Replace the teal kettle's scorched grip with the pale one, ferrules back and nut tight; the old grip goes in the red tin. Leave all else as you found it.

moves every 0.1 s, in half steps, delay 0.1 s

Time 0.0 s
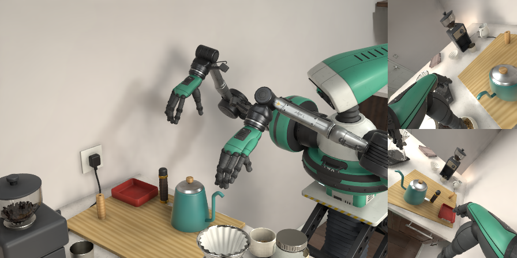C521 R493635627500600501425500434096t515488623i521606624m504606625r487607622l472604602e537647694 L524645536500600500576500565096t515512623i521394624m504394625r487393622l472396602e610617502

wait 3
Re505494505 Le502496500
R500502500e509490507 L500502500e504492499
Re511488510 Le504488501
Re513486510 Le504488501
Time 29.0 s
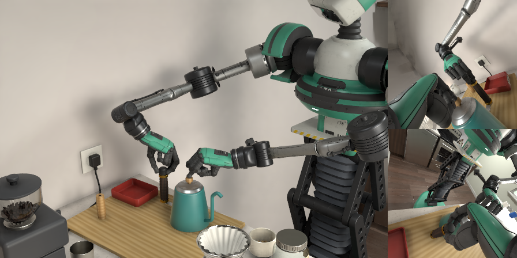C521 R473661579501600500600499497022t515528625i524566625m506564625r490542556l478542551e504608636 L495658563435576505576565493000t521456580i517450625m506456575r490460566l478461560e601605504

R493502503502600502500t500498499i500503500m500503500 Li500501499
R495502505500614500500i500502500r500500501
R497500504498618500500t500498500m500502500r500498503l500499501
R498500502498618500500t500499501m500502501r500499506l501498505
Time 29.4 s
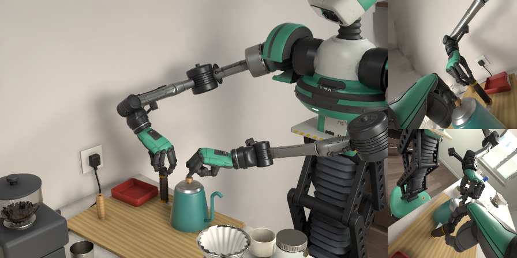C521 R472661579500600501579501439026t515526624i524569625m506567625r490542556l478542551e506609651 L495658563435576505576565493000t521456580i517449625m506456575r490460566l478461560e601605504

R498500502498616500500t500499501r500499504l500499504e529450604
R500500502498604500500r500500503l500500504
R502500502498590500500r500500502l501499504
R502502500498582500500r500500502
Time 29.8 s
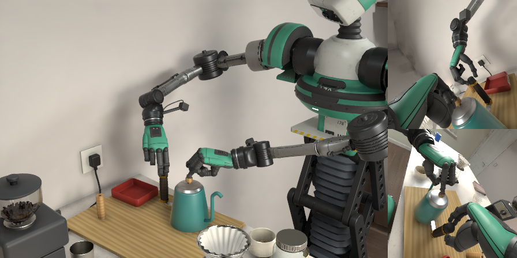C521 R472661580501600501499501400029t514525624i524569625m506569625r490541562l478540556e513598675 L495658563435576505576565493000t521456580i517449625m506456575r490460566l478461560e601605504

R500500498498578500500r500500502l501499503
R502500498500576500500r500500502
R502502498502576500500r500500502
R500502498502586500500r500500502
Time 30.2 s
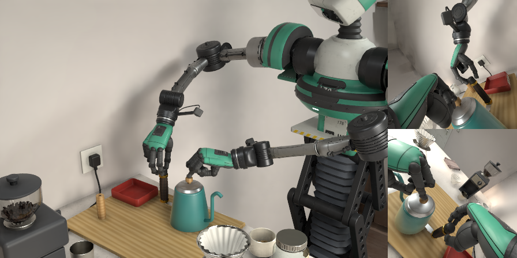C521 R473661580501600501444501417029t514525625i524569625m506569625r490540564l479539559e514596678 L495658563435576505576565493000t521456580i517449625m506456575r490460566l478461560e601605504

R498500498500596500500
R496500497500604502500
R494500499502610502500
R496500497504600501500
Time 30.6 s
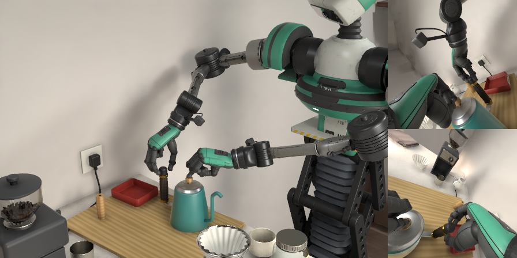C521 R473661580501600499406501466029t514525625i524569625m506569625r490540566l479539560e513603673 L495658563435576505576565493000t521456580i517449625m506456575r490460566l478461560e601605504

R496500497504578501500
R498500498502548500500
R500502500502520498500
hold
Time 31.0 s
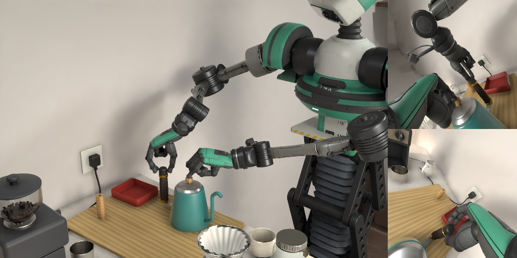C521 R472661580500600499403500524029t515525625i524569625m506569625r490540566l479539560e511614659 L495658563435576505576565493000t521456580i517449625m506456575r490460566l478461560e601605504

hold
Rt500501500m501499500
Rt500506500i500496500m501495500
R500502502m500495500
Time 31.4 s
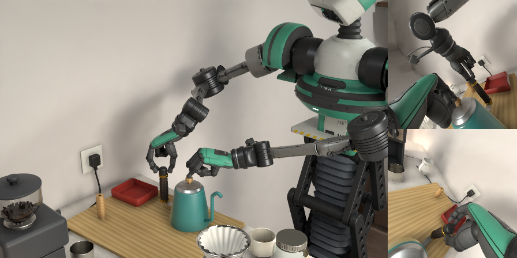C521 R473661580501600500403501525026t515526625i524568625m507568626r490540566l479539560e511615658 L495658563435576505576565493000t521456580i517449625m506456575r490460566l478461560e601605504

Ri500496500m500496500
R498502502500496502500t501504499i500499500m500499499
R498502500500476500500t501513496i499495499m500495498r500500498l500500498
R500502500500450500500t502521492i499491497m499492496r500500497
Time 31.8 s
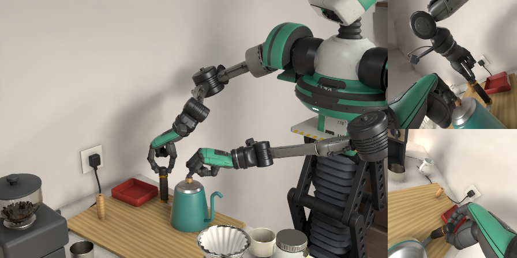C521 R473661580500600500402500518019t515530624i524565625m506563625r490540566l479539559e511614661 L495658563435576505576565493000t521456580i517449625m506456575r490460566l478461560e601605504

R500500500500420500500t501519493l501500497
R498500500500398498500i499489497m500493497r500500497
R498500500498392498500t502518494i498488496m500492497r500500497l501501497
R500498498498396500500t502520493i498487496m500491497
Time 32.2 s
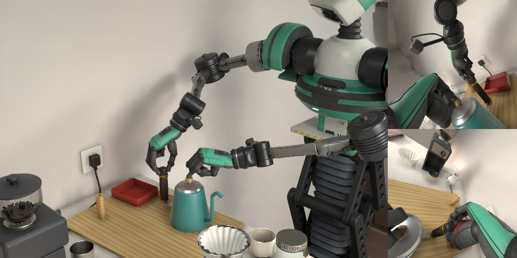C521 R472661581500600501412501452016t515533623i524566625m506562624r490540562l479539556e513601675 L495658563435576505576565493000t521456580i517449625m506456575r490460566l478461560e601605504

R500498498498406500500r500500497l500500498
R500498498498416500500t502518494m500492497l500500498
R498498498498420500500t503516495i498489497r500501497l500500498 Li500501499
R498498498498422500500t503514496i498491498m500493498l500501498
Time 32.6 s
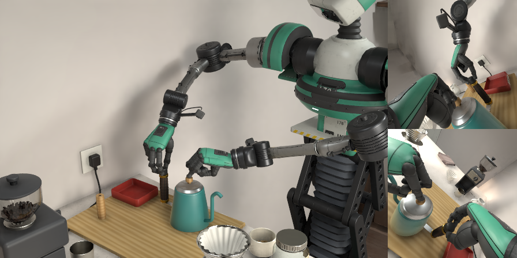C521 R472661580500600502460501408016t514533624i524565625m506562624r490540559l479540553e514596678 L495658563435576505576565493000t521456580i517450625m506456575r490460566l478461560e601605504

R499498496498422500500t503512497i498492498m500494498r500501498 Li500501499
R499500496498420498500t502511497i499493498m500495498r500501498l500501499 Li500501499
R499500496500408498500t501509498i499494499m500497499l500501499 Li500501499
R498500498500392500500t501507498i499495499m500498499r499501499e472546419
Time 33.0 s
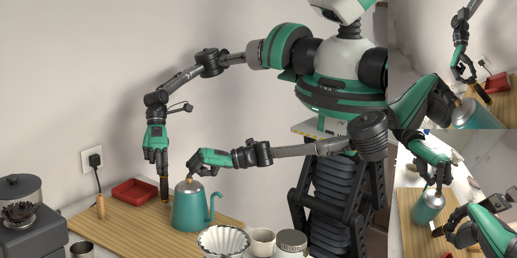C521 R472661580500600501521501402017t515532624i524566625m506561625r490542556l478541552e511603670 L495658563435576505576565493000t521456580i517450625m506456575r490460566l478461560e601605504

R499500496500384500500t501505499i499496499r499502499 Li500501499
R499500496500384500500t501504499m500499500r500501500 Li500500499
R498500498502384500500t501503499i500497499r500500502l501500501
R498500498502386502500t500503499m500501500
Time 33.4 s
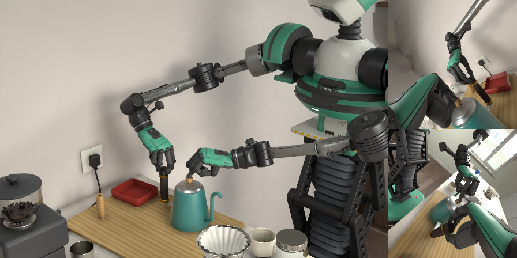C521 R472661579500600499588499453018t515531624i524566625m506562625r490543556l478541551e505610647 L495658563435576505576565493000t521456580i517449625m506456575r490460566l478461560e601605504

R498500498504404503500t500501500i500499500m500500499r499500500l500500501
R498500500504430501500t499500500i499500500r500501498l499500499e491478438
R498500502504478501500t500499500i500501500m500501500
R496500501502528502500t499499500i500502500m500502501r500500499l500500499e496492524 Li500501499
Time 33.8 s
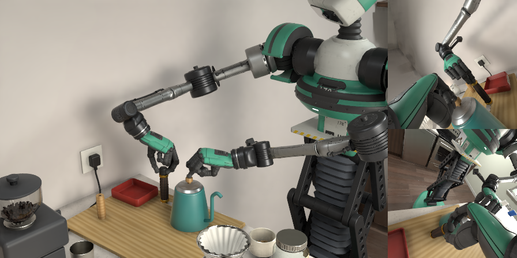C521 R473661579501600500600499500021t515529625i523567626m506562624r490543556l477541551e503607634 L495658563435576505576565493000t521456580i517449625m506456575r490460566l478461560e601605504

R495502503500570502500t500498500i500502500m500503501 Li500501499
R495502503500600500500t500497500i500504500m500504500 Li500501499
R497502506500614498500t500496500i500501500m500504500r500500503l501499504 Li500501499
R497500504498618500500m500503500r500499504l501499503
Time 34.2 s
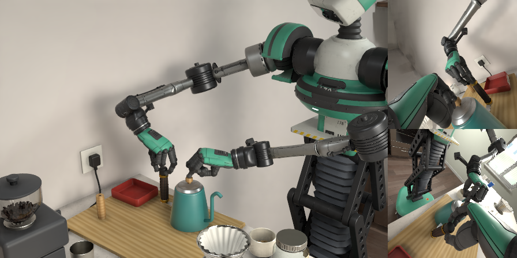C521 R472661579500600501579501439027t515526625i524570626m506567625r490542557l478541552e505607652 L495658563435576505576565493000t521456580i517449625m506456575r490460566l478461560e601605504

R497500504498618500500r500498507l501498506
R500500502498616500500r500499504l500500503
R500500500498604500500m500501500r500501503l500500503
R500498500498590502500r500500502 Li500501499
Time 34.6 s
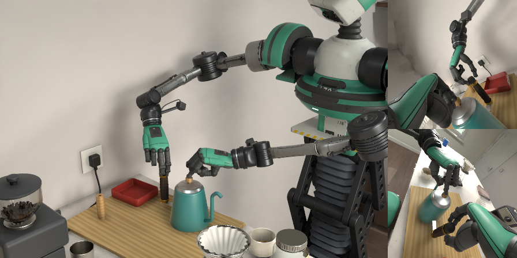C521 R472661580500600501508501400029t515525625i524569626m506568625r490541563l478540557e512600673 L495658563435576505576565493000t521456580i517449625m506456575r490460566l478461560e601605504

R500498500498582502500r500500502l501500502
R502500498498578500500
R502502498498576500500r500500501
R500502500500578500500r500499501l500499501
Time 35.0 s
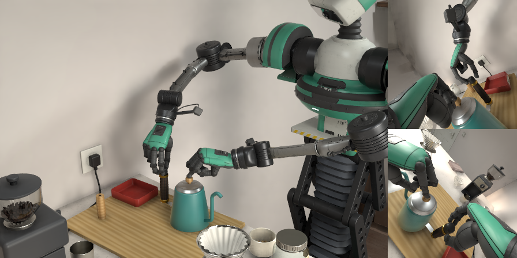C521 R473661580500600501450501413030t515525625i524569626m506569625r490541565l479540559e514595678 L495658563435576505576565493000t521456580i517449625m506456575r490460566l478461560e601605504

R500500500500584500500e494510487
R498500498500592500500r500499501
R496500497502600500500
R496502497502608500500
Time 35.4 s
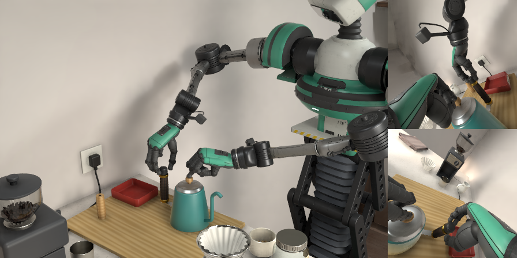C521 R473661581501600500411501455030t515525625i524569626m506569625r490540566l478539560e513597676 L495658563435576505576565493000t521456580i517449625m506456575r490460566l478461560e601605504

R496500497502602502500e482562422 Li500502499
R498500498504580501500
R498500500504552501500
hold
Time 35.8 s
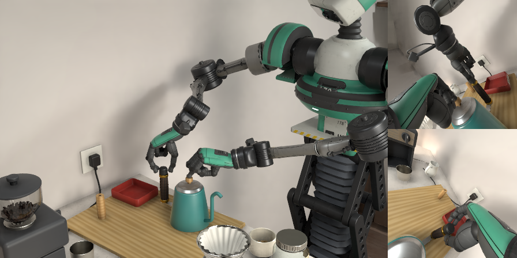C521 R473660580500600499402500520030t515525625i524569626m506569625r490540566l478539560e510609662 L495658563435576505576565493000t521456580i517449625m506456575r490460566l478461560e601605504

hold
hold
R498502500500500498500
Rt500504500i500496500m500498500
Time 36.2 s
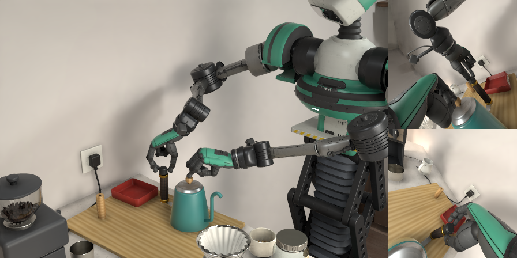C521 R473661581500600500403500525030t515525625i524569626m506569625r490540566l478539560e509611659 L495658563435576505576565493000t521456580i517449625m506456575r490460566l478461560e601605504

R498502498t500506500i500494500m500496500
R498504498
Rt500501499i500499499m500501500
R498502500500498500500t501509498i499496499m500498499r500500499l501500499 L498514498
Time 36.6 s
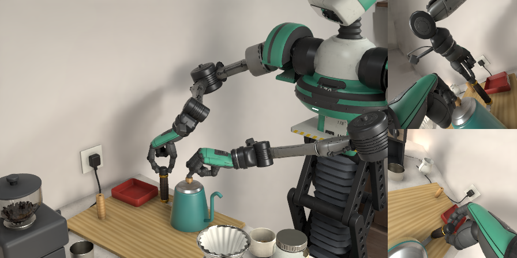C521 R473661580500600500403500525022t515528625i524564626m506566625r490540566l478539560e509611659 L495658563435576505576565493000t521456580i517449625m506456575r490460566l478461560e601605504

R498502500500478500500t502518494i499492497m500493497r500500497l501500497
R498502500500450500500t503528489i498486495m500488495
R498500500500420498500t504532486i498482494m499487495r500500497l501500497
R498500500498398498500t504529488i498483494m499490496r500500497l501501497
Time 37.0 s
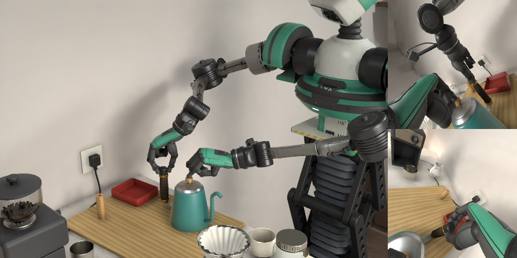C521 R473661580501600501400501491016t515532623i524564625m506562623r490540563l479539557e511606667 L495658563435576505576565493000t521456580i517449625m506456575r490460566l478461560e601605504

R498500500498392500500t504527489
R500500498498396500500t503524491i497486496m500492497r500500497l500500498
R500500498498404500500t503519494i498488497m500494498r500501497l500500498
R498500498496414499500t502514495i498490497m501496498l500500498
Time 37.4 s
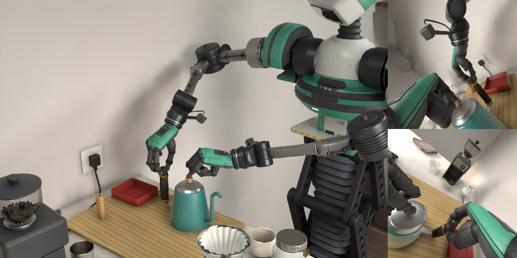C521 R473661581500600502435501424016t514533624i524565626m505562624r490540559l479540554e514595678 L495658563435576505576565493000t521456580i517450625m506456575r490460566l478461560e601605504

R498498498496422499500t502510497i499491498m501497499r500501498l500501498
R496500497498424500500t502507498i499493498m501499499r500501498
R497500495500422500500t502506499m500499500l500501499
R499500496500418500500i499492498r500501499l500501499
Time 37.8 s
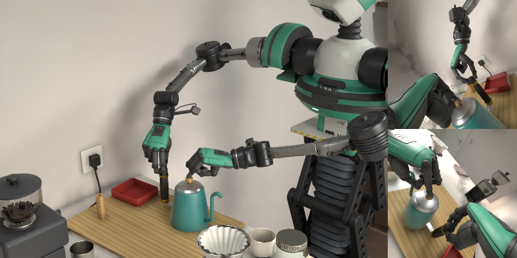C521 R472661580500600501488501401018t515531624i524565626m506563624r490541557l479541552e513597676 L495658563435576505576565493000t521456580i517450625m506456575r490460566l478461560e601605504

R496500497500408500500t501509498m500498500r499501499e478536446 Li500501499
R496500497500394500500
R497500495500386500500t501507498i499494498m500499499r499501499
R499502496500384500500t501505498m500500499 Li500501499
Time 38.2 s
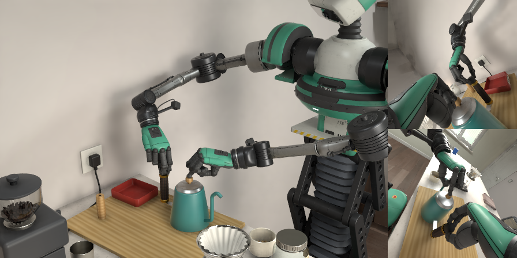C521 R472661580500600500560500420017t515531624i524565626m506562624r490542556l478541551e507606660 L495658563435576505576565493000t521456580i517450625m506456575r490460566l478461560e601605504

R499502496502384500500t501503499i499495499m500501500r500501500
R499500496502384500500l500500501e480494382
R498500498502402500500t500502500i500498500m500500501
R498500500502430502500t499501500i500501500m500499500r500499500l500500499 Li500501499
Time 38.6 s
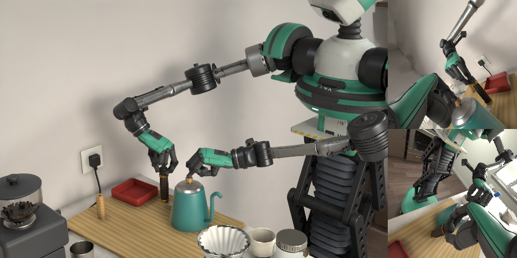C521 R473661579501600499599499489019t516530624i524565626m506563624r490543556l478541552e503606637 L495658563435576505576565493000t521456580i517449625m506456575r490460566l478461560e601605504

R496500499504478503500t499500500i500501500m500501500l500500499 Li500501499
R496500501504528503500t499499500i500502500m500502500
R495502503502572500500t500498500i500502500m500503500
R495502503500600500500t500497500i500503500m500503500r500501500 Li500500499
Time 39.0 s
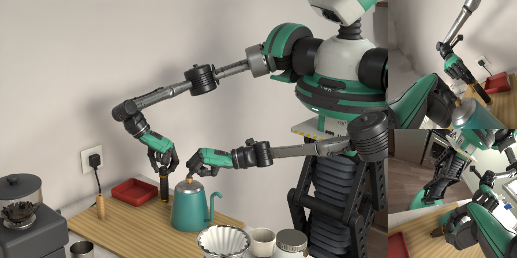C521 R473661579500600500597500476023t515529624i524567626m506565624r490542556l478541551e504607640 L495658563435576505576565493000t521456580i517449625m506456575r490460566l478461560e601605504

R495502503500614500500m500501500e517494616
R497500504500618500500t500498500m500501500r500500501l501500501
R497500504498618500500t500498500m500501501r500499502l501499504
R500500502498616500500m500502501r500498506l501499503
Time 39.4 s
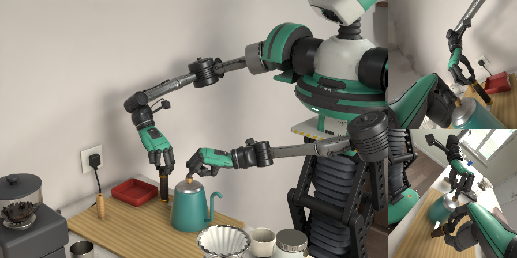C521 R472661580500600501545501411027t515526624i524569626m506567624r490542557l478541552e508604664 L495658563435576505576565493000t521456580i517449625m506456575r490460566l478461560e601605504

R500498502498604500500r500500505l501498505
R500498500498590502500i499499499r500499503l500499503
R500500500498582502500m500501500r500500502l500500503
R502502500498578500500r500500502l500500503
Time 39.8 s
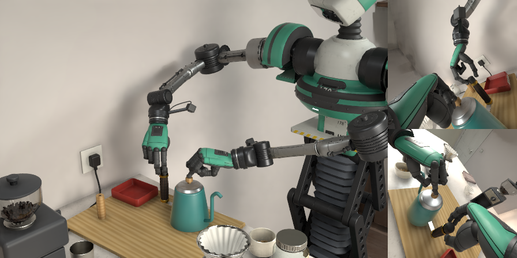C521 R472661580500600501476501403028t515525624i524568625m506568625r490541562l478539557e513595677 L495658563435576505576565493000t521456580i517449625m506456575r490460566l478461560e601605504

R502502498500576500500r500500502l501500502
R502500498500576500500r500500502
R500500498500584500500r500500502l501500501 Li500501499
R498502498502594500500
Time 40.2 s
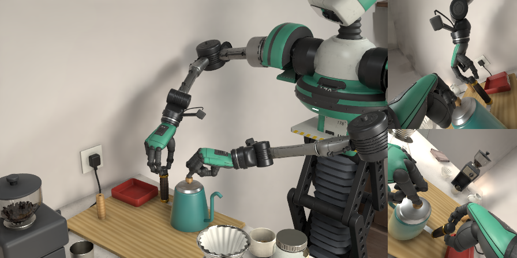C521 R473661580501600500426501433029t515525624i523569625m506569625r490541565l479539559e514596677 L495658563435576505576565493000t521456580i517449625m506456575r490460566l478461560e601605504

R496502497502604500500r500499501
R496500497502612502500
R496500497502600502500
R498500500504578501500
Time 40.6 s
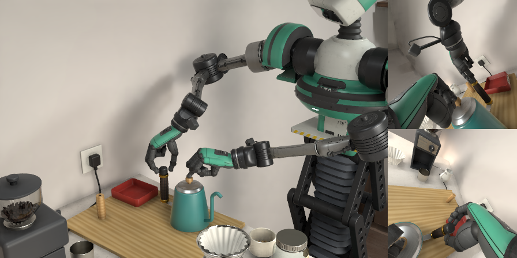C521 R473661580500600499400500504029t515525624i523569625m506569625r490540566l479539559e510608665 L495658563435576505576565493000t521456580i517449625m506456575r490460566l478461560e601605504

R498500500504548499500
R498500500502520500500
hold
hold
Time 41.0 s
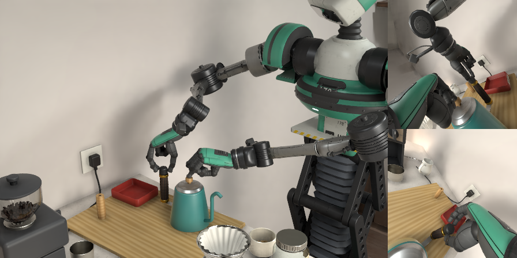C521 R473660581500600499403500526029t515525624i523569625m506569625r490540566l479539559e510612659 L495658563435576505576565493000t521456580i517449625m506456575r490460566l478461560e601605504

Rt500501500i500501500
R498504500t500505500i500496500m500495500
R498504500502500498500
R498504500t500504500m500495500
R496502497500496500500t500504499i500499500m500499499
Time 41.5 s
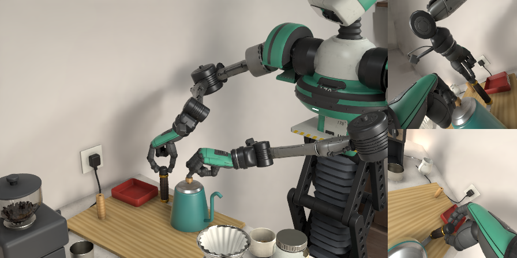C521 R473661581500600501403500526022t515528625i523565625m506564625r490540566l479539559e510613659 L495658563435576505576565493000t521456580i517449625m506456575r490460566l478461560e601605504

R498502498500476500500t501514496i499495499m500495498r500501498l500500498
R498502500500450500500t502517495i499494498m500494497r500500497
R498502500498420498500t502513496i499495498m500495498r500500497l500500497e508444566
R498500500498398498500t501515495i500493498r500500497
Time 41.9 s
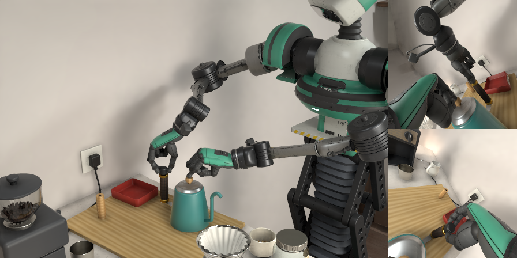C521 R473661580500600501400500500017t515531624i523565625m506562624r490540564l479539558e511606667 L495658563435576505576565493000t521456580i517449625m506456575r490460566l478461560e601605504

R500500500498392500500t501517495i499492498m499495498r500500497l501501498
R500500498498396500500t501521493i499489497m499492497r500500497l501501498
R498500498498406498500t501523491i498487496m499490496r500500497l501501498
R496498497496416497500l500500498
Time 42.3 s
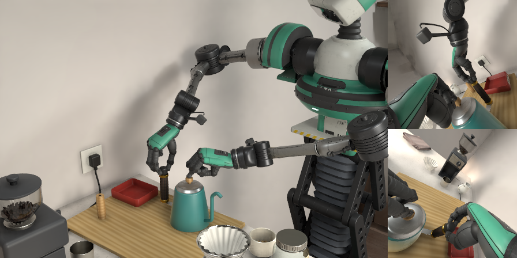C521 R473661581500600502429502430016t515533624i523566625m505563624r490540560l479540555e514595678 L495658563435576505576565493000t521456580i517449625m506456575r490460566l478461560e601605504

R496498497496420499500t502520492r500501497l500500498
R496498497498422502500t502518493i499488496m501491496l500500498
R496498497498422500500t502517494i499489497m501492497
R497500495498420498500t501516494i499490497m500493497r499501499l500501499
